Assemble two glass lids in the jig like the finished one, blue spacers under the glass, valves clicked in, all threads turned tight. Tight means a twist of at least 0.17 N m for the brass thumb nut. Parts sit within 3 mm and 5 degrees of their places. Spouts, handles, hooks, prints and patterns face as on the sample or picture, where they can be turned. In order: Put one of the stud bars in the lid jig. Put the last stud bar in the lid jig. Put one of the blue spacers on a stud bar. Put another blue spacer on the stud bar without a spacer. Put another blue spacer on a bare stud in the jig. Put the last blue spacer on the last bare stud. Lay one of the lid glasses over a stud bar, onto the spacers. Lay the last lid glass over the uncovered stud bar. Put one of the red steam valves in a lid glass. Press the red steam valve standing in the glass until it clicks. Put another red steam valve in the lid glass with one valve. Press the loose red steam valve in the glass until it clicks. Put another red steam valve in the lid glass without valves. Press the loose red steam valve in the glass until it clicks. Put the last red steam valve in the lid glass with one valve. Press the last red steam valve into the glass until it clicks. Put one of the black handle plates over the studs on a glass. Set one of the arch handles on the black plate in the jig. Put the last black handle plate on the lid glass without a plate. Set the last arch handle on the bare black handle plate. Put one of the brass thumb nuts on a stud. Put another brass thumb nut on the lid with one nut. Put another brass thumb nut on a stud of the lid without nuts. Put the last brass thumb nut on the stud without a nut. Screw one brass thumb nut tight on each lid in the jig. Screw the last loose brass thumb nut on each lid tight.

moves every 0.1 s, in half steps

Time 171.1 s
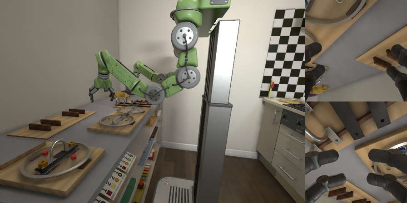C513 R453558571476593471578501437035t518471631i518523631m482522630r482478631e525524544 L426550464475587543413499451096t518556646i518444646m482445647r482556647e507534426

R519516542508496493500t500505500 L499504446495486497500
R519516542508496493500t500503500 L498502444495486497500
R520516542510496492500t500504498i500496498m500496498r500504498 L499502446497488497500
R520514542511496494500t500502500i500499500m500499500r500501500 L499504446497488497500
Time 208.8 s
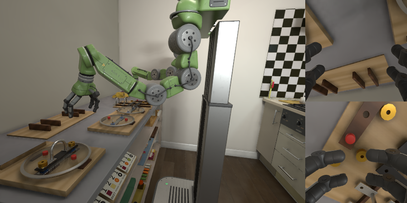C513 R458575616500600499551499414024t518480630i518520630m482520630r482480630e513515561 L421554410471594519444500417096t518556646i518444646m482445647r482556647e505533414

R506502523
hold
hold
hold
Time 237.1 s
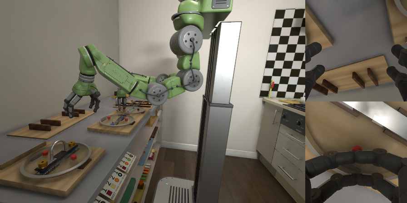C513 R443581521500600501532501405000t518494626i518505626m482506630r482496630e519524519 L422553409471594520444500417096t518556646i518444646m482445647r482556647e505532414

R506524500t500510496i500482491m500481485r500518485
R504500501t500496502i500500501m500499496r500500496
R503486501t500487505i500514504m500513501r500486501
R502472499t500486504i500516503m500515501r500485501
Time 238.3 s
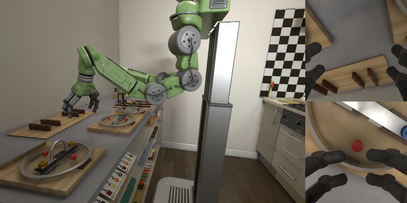C513 R444574521500600500534500406025t518479630i518521631m482521630r482480631e520521519 L421554409471594519444500417096t518556646i518444646m482445647r482556647e505532414

R521490544500478500500
R527494556500472500500
R529496566500466500500
R531498572500464500500
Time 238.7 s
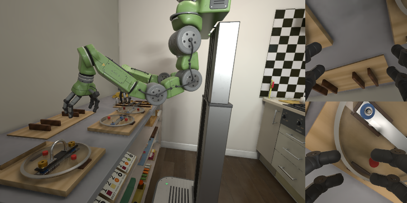C513 R448572532500600500552500414036t518474630i518526631m482526630r482474631e524522522 L422554409471594519444500417096t518556646i518444646m482445647r482556647e505532414

R534500575500462500500
R534502575500462500500
R533504573500462500500
R531504574500462500500
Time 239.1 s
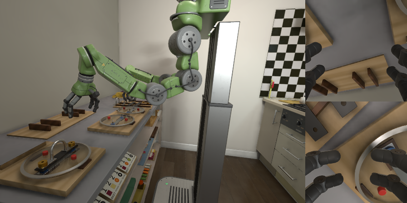C513 R455573548500600499573500432036t518474631i518526631m482526630r482474631e527525527 L421554409471594519444500417096t518556646i518444646m482445647r482556647e505532414

R533506573502462499500
R533504573502462499500
R533504573502462499500
R531504574502462499500
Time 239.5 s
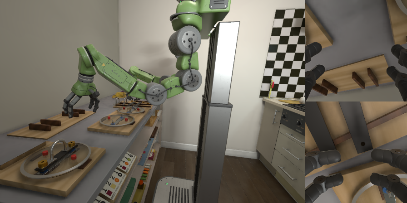C513 R461574564500600499589500455036t518474631i518526631m482526630r482474631e529527531 L421554409471594519444500417096t518556646i518444646m482445647r482556647e505532414

R529504568500464500500
R527504561500468500500
R522504547503476501500
R515502533503482501500
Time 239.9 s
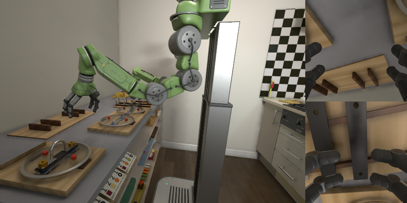C513 R466575577500600499597500477036t518474631i518526631m482526630r482474631e529529536 L421554409471594519444500417096t518556646i518444646m482445647r482556647e505532414

R510500516
hold
R502498499
R502498499500500500500
hold
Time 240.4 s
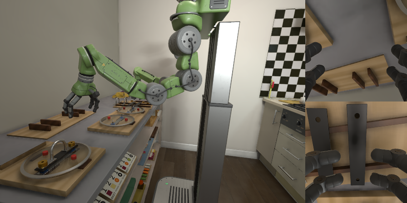C513 R468575579500600500598500481036t518474631i518526631m482526630r482474631e529530537 L421554409471594519444500417096t518556646i518444646m482445647r482556647e505532414

R502502499
R503518495
R504534492500502500500
R504542494
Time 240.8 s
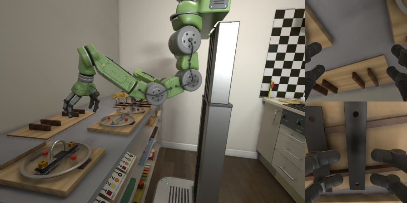C513 R468580578500600500598500480036t518474631i518526631m482526630r482474631e530532536 L421554409471594519444500417096t518556646i518444646m482445647r482556647e505532414

R504540499
R503532501
R503522501
R502510499
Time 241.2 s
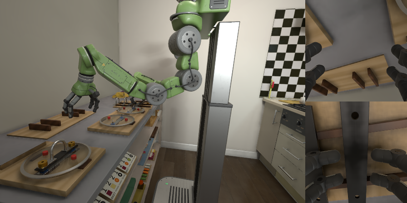C513 R468586579500600500598500480036t518474631i518526631m482526630r482474631e531535535 L421554409471594519444500417096t518556646i518444646m482445647r482556647e505532414

hold
hold
Rt500504500i500497500m500498500r500503500
Rt500506500i500495500m500495500r500505500
Ri500495500r500505500
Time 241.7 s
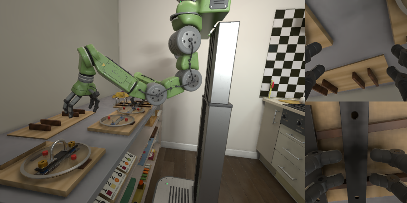C513 R468586579500600500598500480031t518477631i518524631m482525630r482476631e531535535 L421554409471594519444500417096t518556646i518444646m482445647r482556647e505532414

Ri500495500m500495500r500505500
Rt500502500i500495500m500495500r500505500
Ri500495500m500495500r500505500
Rt500498500i500499500m500499500r500501500
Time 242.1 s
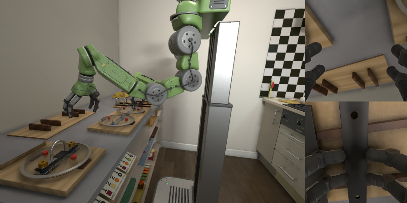C513 R468586579500600500598500480024t518480631i518520631m482520631r482480631e531535535 L422554409471594519444500417096t518556646i518444646m482445647r482556647e505532414

Rt500501498i500495497m500496497r500505497
Rt500502498i500493496m500493497r500507496
Rt500503498i500493496m500493496r500508496
Ri500492496m500492496r500509496
Rt501504498i500491496r500510496
Rt501505498m500491496r500511495
Ri500490495m500490496r500512495
Rm500490495
R502490499i500489495
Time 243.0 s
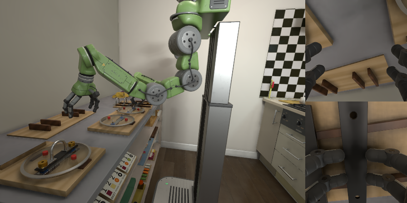C513 R468586578500600500598500480024t519479630i518519631m482520630r482480631e531535535 L421554409471594519444500417096t518556646i518444646m482445647r482556647e505532414

R501476497
R496460482t499506497r500512494
R492450458
R488450434
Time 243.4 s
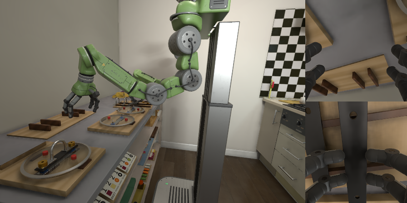C513 R467579574500600500598500480024t518479630i518519631m482520630r482480631e531532534 L421554409471594519444500417096t518556646i518444646m482445647r482556647e505532414

R485458417
R481468405e505486471
R479478400e503490472
R478488398e501494472
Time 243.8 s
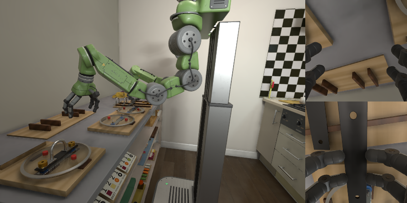C513 R463572555500600501598500480024t518479630i518519631m482520630r482480631e532529527 L422554409471594519444500417096t518556646i518444646m482445647r482556647e505532414

R478496398
R480500397
R480498397
R480498397
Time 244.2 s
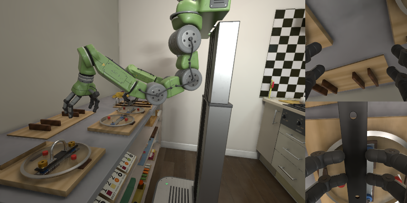C513 R458571533500600501598500480024t518479630i518519631m482520630r482480631e532528522 L421554409471594519444500417096t518556646i518444646m482445647r482556647e505532414

R478500398
R479500400
R479498400
R481498399
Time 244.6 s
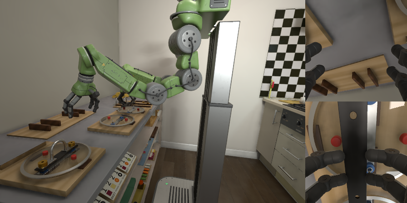C513 R454572512500600501598500480024t518479630i518519631m482520630r482480631e529526516 L421554409471594519444500417096t518556646i518444646m482445647r482556647e505532414

R478498398
R479498400
R479498400
R481498399
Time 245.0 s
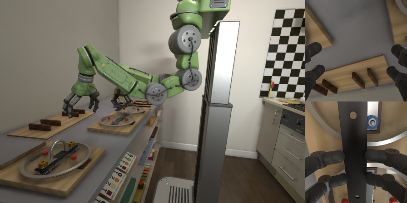C513 R449572490500600501598500480024t518479630i518519631m482520630r482480631e522523509 L421554409471594519444500417096t518556646i518444646m482445647r482556647e505532414

R481498399
R480498403
R481500412
R486506429
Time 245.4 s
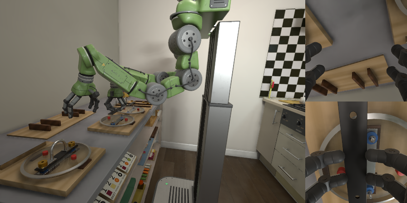C513 R444572469501600501598499480024t518479630i518519631m482520630r482480631e514520500 L421554409471594519444500417096t518556646i518444646m482445647r482556647e505532414

R491516454
R497516478
R502508493
R502500499
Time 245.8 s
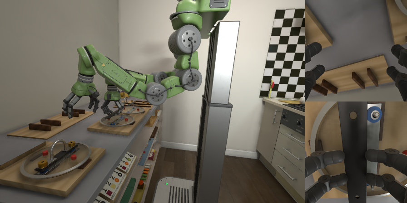C513 R443575462500600500598500480024t518479630i518519631m482520630r482480631e512519496 L421554409471594519444500417096t518556646i518444646m482445647r482556647e505532414

hold
hold
R515500499499500504500
R527504497500500506500
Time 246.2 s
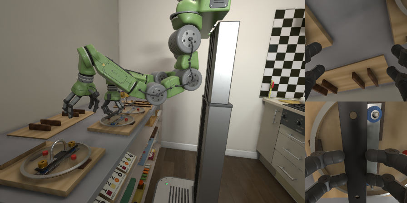C513 R444575461499600500598501480024t518479630i518519631m482520630r482480631e513520497 L421554409471594519444500417096t518556646i518444646m482445647r482556647e505532414

R534506495500500506500
R532504494500500506500
R522504497
R513506500
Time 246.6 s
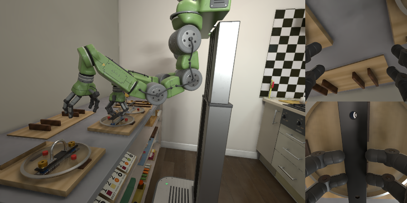C513 R449576460495600500598505480024t518479630i518519631m482520630r482480631e519524498 L422554409471594519444500417096t518556646i518444646m482445647r482556647e505532414

R504506501
R503508501
R503508501
R503508501
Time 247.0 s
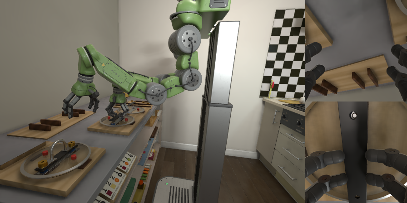C513 R450578460495600500598505480024t518479630i518519631m482520630r482480631e520524498 L421554409471594519444500417096t518556646i518444646m482445647r482556647e505532414

R503508501
R503506501
R503504501
hold
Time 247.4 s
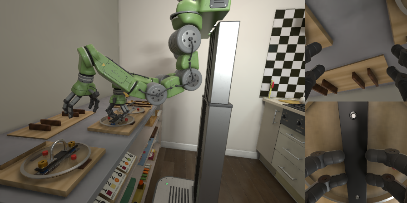C513 R450580460495600500598505480024t518479630i518519631m482520630r482480631e520525498 L421554409471594519444500417096t518556646i518444646m482445647r482556647e505532414

hold
hold
R503504501
R503510501t500504498i500492497m500493497r500509496
R503508501t500502499i500497499m500497499r500503499
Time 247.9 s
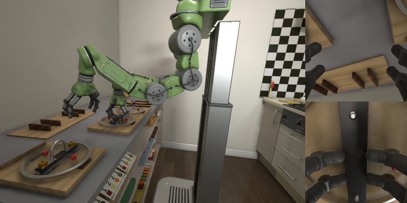C513 R450581460495600500598505480024t518479630i518519631m482520630r482480631e520526498 L421554409471594519444500417096t518556646i518444646m482445647r482556647e505532414

Rt500499500i500501500m500501500r500499500
Rt500498500
Rt500497500i500503500m500503500r500497500
Rt500495500i500506500m500505500r500494500
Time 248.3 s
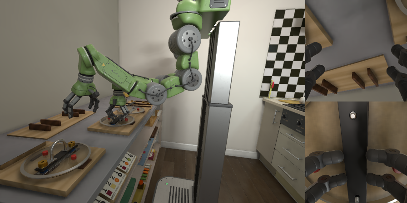C513 R450581460495600500598505480026t518478630i518520631m482520630r482479631e520526498 L421554409471594519444500417096t518556646i518444646m482445647r482556647e505532414

Ri500506500m500505500
hold
hold
Rt501500500
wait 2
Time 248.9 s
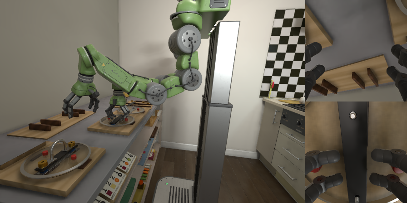C513 R450581460495600500598505480036t519473630i518526631m482526631r482474631e520526498 L421554409471594519444500417096t518556646i518444646m482445647r482556647e505532414

hold
R501480502
R501460502
R503450501
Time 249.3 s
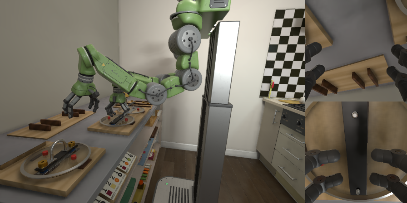C513 R450576460495600500598505480036t519474630i518526631m482526631r482474631e520524498 L421554409471594519444500417096t518556646i518444646m482445647r482556647e505532414

R504454501
R503470501
hold
hold
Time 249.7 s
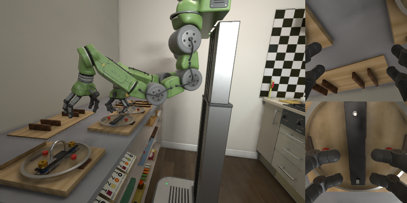C513 R450571460495600500598505480036t519474630i518526631m482526631r482474631e519521498 L421554409471594519444500417096t518556646i518444646m482445647r482556647e505532414

hold
Rt500500501
Rt500495506i500505506m500506506r500495505
Rt500483513i500520514m500521514r500480514
Rt500467516i500537516m500537516r500463516
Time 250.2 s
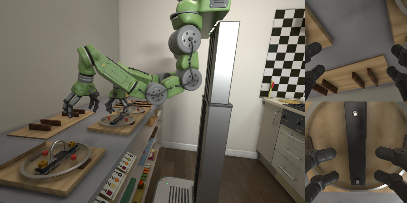C513 R450571460495600500598505480060t519463640i518538641m482539641r482461641e519521498 L421554409471594519444500417096t518556646i518444646m482445647r482556647e505532414

Rt500459510i500540510m500540510r500460510
Rt499473503i500528502
Rt499485499i500513499m500513499r500487499
hold
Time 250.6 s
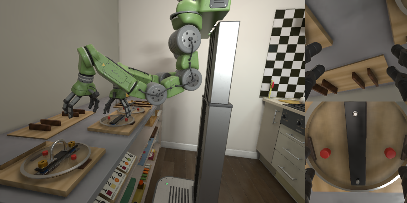C513 R450571460495600500598505480126t518427647i518574647m482573647r482426647e519521498 L421554409471594519444500417096t518556646i518444646m482445647r482556647e505532414

hold
R501492510t500505500i500497500m500498500r500503500
R501486521t500511500i500492500m500492500r500508500
R501484534t500512500i500489500m500489500r500511500
R500486542t500509499i500489499m500489499r500510499
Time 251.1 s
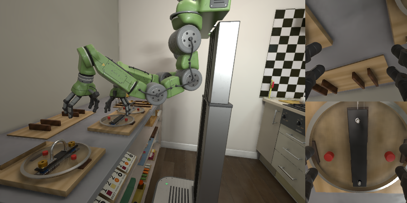C513 R450569464495600500598505480113t518436647i518566647m482566647r482434647e520521500 L421554409471594519444500417096t518556646i518444646m482445647r482556647e505532414

R498486556t500506499i500490499m500490499r500510499
R495490567t500505500i500489500m500489500r500511500e502506525
R495492573t500505500i500488500m500488500r500512500e503508527
R494492576t500506500i500488500m500488500r500512500e503504527
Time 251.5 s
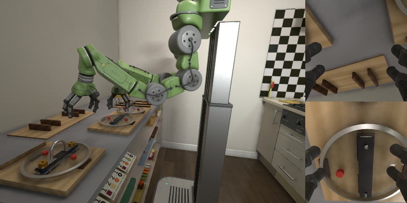C513 R448567477495600500598505480093t518444647i518553647m482553647r482447647e521522505 L421554409471594519444500417096t518556646i518444646m482445647r482556647e505532414

R496494575501498497500t500507500i500488500m500488500r500512500e502502525
R496496577t500507500i500488500m500488500r500512500
R496494577t500508500i500488500m500488500r500512500
R496494575t500508500i500488500m500488500r500512500
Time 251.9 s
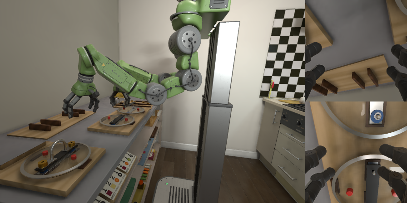C513 R447566491496600500598504481073t518451647i518540647m482540647r482459647e522522510 L421554409471594519444500417096t518556646i518444646m482445647r482556647e505532414

R496496575t500509500i500488500m500488500r500512500
R496496575500498500500t500509500i500488500m500488500r500512500
R496494575t500512500i500488500m500488500r500512500
R496494575t500512500i500495500m500495500r500505500
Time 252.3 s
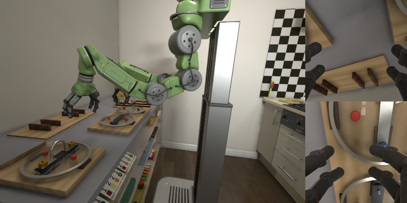C513 R445565509497600499598503482044t518464647i518525647m482524647r482475647e522522516 L421554409471594519444500417096t518556646i518444646m482445647r482556647e505532414

R496494575502500499500t500512500i500495500m500495500r500505500
R496494575t500512500r500503500
R496494575501498497500t500502499i500493498m500493498r500507498
R496496575t500501500i500499500m500499500r500502500
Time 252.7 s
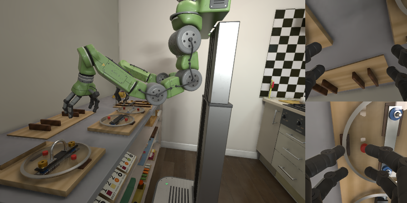C513 R444564525498600500598502482025t518478647i518519646m482519646r482481646e520522521 L421554409471594519444500417096t518556646i518444646m482445647r482556647e505532414

R494494576t500501500i500499500m500499500r500501500
R496494575t500507499i500495499m500495499r500505499
R496494575t500501500i500501500m500501500r500499500
R496496575t500501500i500499500m500499500r500501500
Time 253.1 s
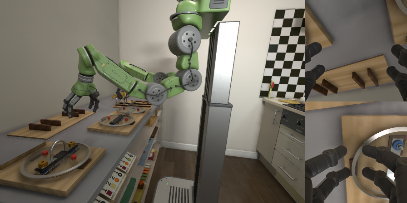C513 R442564541498600500598502483019t518481646i518516646m482516646r482484646e516521526 L421554409471594519444500417096t518556646i518444646m482445647r482556647e505532414

R496494575500498500500t500500501i500503501m500503501r500497501
R496494575m500502501
R496494575
R495494573502500499500
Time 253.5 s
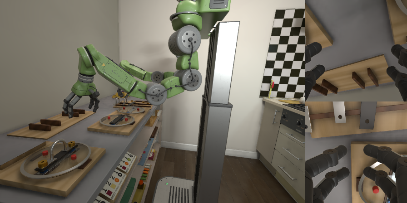C513 R441563555499600499599501484022t518480647i518518646m482518647r482482647e512519533 L421554409471594519444500417096t518556646i518444646m482445647r482556647e505532414

R495494573i500501500m500501500
R496494575
R495494573502498499500
R496496569
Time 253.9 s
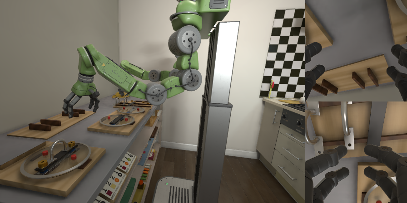C513 R439562573500600499599500484022t518481647i518519647m482519647r482481647e507517541 L421554409471594519444500417096t518556646i518444646m482445647r482556647e505532414

R497496560
R500498549
R500500536
R500502525
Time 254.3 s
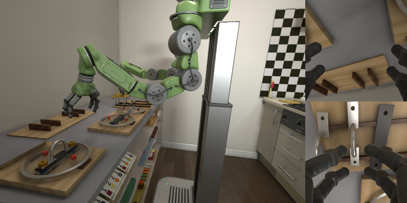C513 R438562584500600500599500485022t518481647i518519647m482519647r482481647e504515547 L421554409471594519444500417096t518556646i518444646m482445647r482556647e505532414

R502500512
R501498504
hold
hold
hold
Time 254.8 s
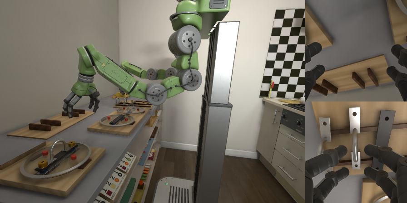C513 R438562586500600500599500485022t518481647i518519647m482519647r482481647e504515548 L421554409471594519444500417096t518556646i518444646m482445647r482556647e505532414

hold
hold
R503498497
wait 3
R499518498
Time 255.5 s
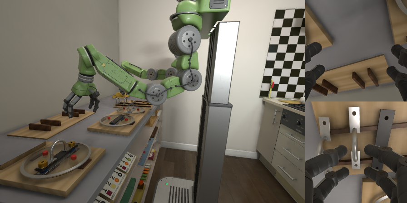C513 R438562586500600500599500485022t518481647i518519647m482519647r482481647e504515548 L421554409471594519444500417096t518556646i518444646m482445647r482556647e505532414

R499536498500498500500
R499544498
R502540499
R502530499
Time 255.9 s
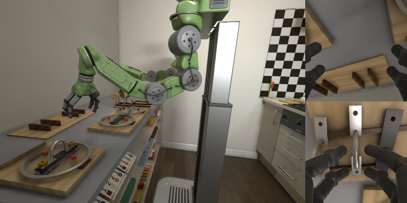C513 R437571585500600500599500486022t518481647i518519647m482519647r482481647e504519548 L421554409471594519444500417096t518556646i518444646m482445647r482556647e505532414

R504520499
R504510499
hold
hold
Rt500503500i500497500m500497500r500503500
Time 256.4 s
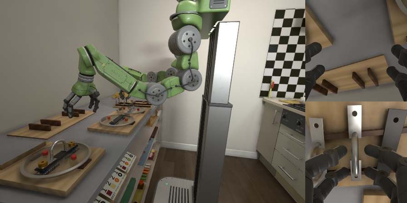C513 R438574585500600500599500486022t518481647i518519647m482519647r482481647e505520547 L422554409471594519444500417096t518556646i518444646m482445647r482556647e505532414

Rt500506500i500495500m500495500r500505500
Rm500495500r500505500
Rt500506500i500495500m500495500r500505500
Rt500506500i500495500m500495500r500505500
